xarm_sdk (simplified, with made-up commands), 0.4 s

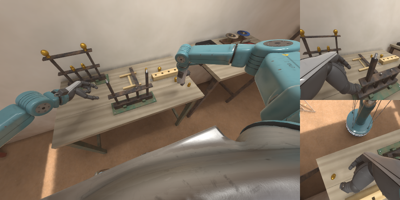R 492 -419 148, 30 -72 -63, -33 54 -77, 31, tips 15 15 124, 15 78 125, 6 44 74. L 526 131 210, 0 -68 -73, -100 0 0, 37, tips 15 -11 124, 15 -83 126, 6 -44 74. Base. Head -21 57. Camera 125 -24 633, 51 -19 -84, -35 -94 0
right.set_servo_cartesian([491.8, -419.4, 147.8, -129.1, -4.3, -153.5])
right.set_gripper_position(274)
right.move_thumb(15.3, 15.0, 124.5)
right.move_index(15.3, 78.2, 125.3)
right.move_middle(6.1, 43.6, 74.2)
left.set_servo_cartesian([526.2, 131.2, 210.0, 179.8, -42.7, -90.0])
left.set_gripper_position(327)
left.move_thumb(15.2, -11.2, 124.0)
left.move_index(14.5, -82.6, 125.5)
left.move_middle(6.3, -43.7, 74.1)
base.move(0.0, 0.0, 0.0)
head.move(-20.6, 57.2)

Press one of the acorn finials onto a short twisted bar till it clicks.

right.set_servo_cartesian([488.0, -448.4, 124.9, -118.4, -15.6, -131.2])
right.set_gripper_position(277)
right.move_thumb(15.5, 14.8, 124.5)
right.move_index(15.3, 78.0, 125.4)
right.move_middle(6.2, 44.1, 73.9)
left.set_servo_cartesian([527.0, 132.8, 202.8, 180.2, -44.9, -90.1])
left.set_gripper_position(324)
left.move_thumb(14.5, -11.3, 124.0)
left.move_index(14.6, -82.5, 125.1)
left.move_middle(6.3, -43.4, 73.8)
base.move(0.3, 0.1, 0.0)
head.move(-20.5, 57.2)
